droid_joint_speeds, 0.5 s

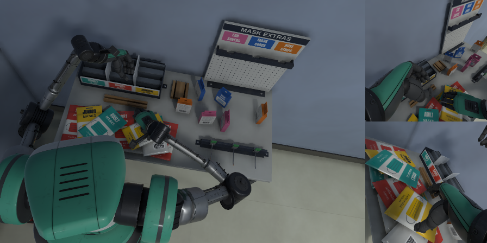R joints 46 59 -54 137 43 -66 31, 402 -89 880, 7 0 -100, 77 63 6, 96, tips 15 -7 123, 21 107 123, 4 106 124, -12 104 120, -28 102 104. L joints 69 14 -30 97 58 -100 47, 522 -13 1092, -27 -43 -86, -95 29 15, 21, tips 15 -29 124, 21 -65 126, 4 -65 125, -12 -65 122, -27 -67 109. Torso joints 232. Base. Camera -65 -170 2043, 41 -7 -91, 12 -98 13

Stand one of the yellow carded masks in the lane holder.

[-0.04, 0.04, 0.04, -0.07, 0.14, 0.05, 0.05, 0.00, 0.000, -0.005, -0.002, 0.000, 0.000, 0.000, 0.000, 0.000, 0.000, 0.000, 0.008, 0.000, -0.001, 0.005, -0.004, 0.00, 0.00, 0.00, 0.00, 0.00, 0.00, 0.00, 0.77, 0.000, 0.000, 0.000, 0.000, 0.000, 0.000, 0.000, 0.000, 0.000, 0.000, 0.000, 0.000, 0.000, 0.000, 0.000, 0.000, 0.000, 0.000, 0.000]
